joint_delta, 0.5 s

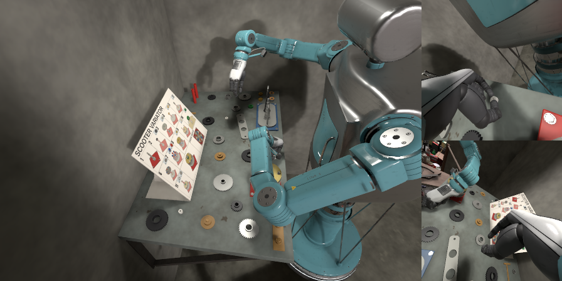R joints 68 60 -42 110 97 -80 -21, 459 -241 223, 0 0 -100, 42 91 0, 10, tips 15 29 125, 15 65 126, 6 43 74. L joints 66 17 -88 104 83 -61 -42, 291 -52 5, 0 0 -100, 54 84 0, 4, tips 18 -32 107, 19 -58 109, 6 -44 69. Torso joints 308. Base. Camera 373 621 757, 20 -70 -69, -98 -17 -12

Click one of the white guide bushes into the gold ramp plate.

R500500500500500500500501t500501500i500499500m500500500 L555518550565544452560496t500492496i501510495m500500497 B500500500
